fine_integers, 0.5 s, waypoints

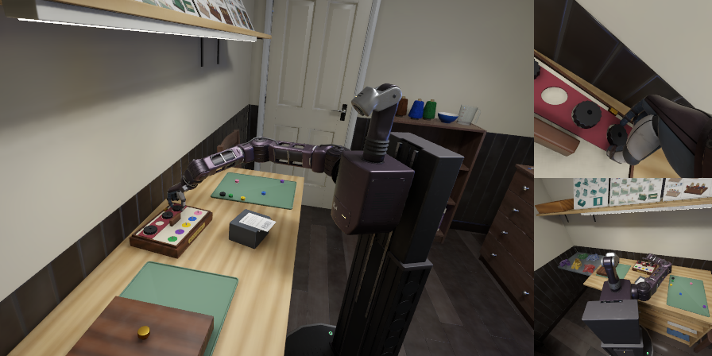R 632 -333 57, 0 -1 -100, 80 -60 1, 23, tips 13 14 104, 13 62 105, 5 38 54, -9 35 48, -18 34 44. Base. Camera 566 743 669, -24 -88 -41, -97 22 8
63186,-33306,5698,28066,13959,-39,2308,1256,1423,10428,1283,6218,10507,539,3765,5396,-890,3523,4821,-1835,3442,4414,0,0,0

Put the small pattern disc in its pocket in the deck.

60917,-35486,6963,28258,13590,-71,2539,1265,1336,10427,1181,6505,10508,539,3765,5596,-890,3522,4921,-1792,3429,4430,-1,19,1
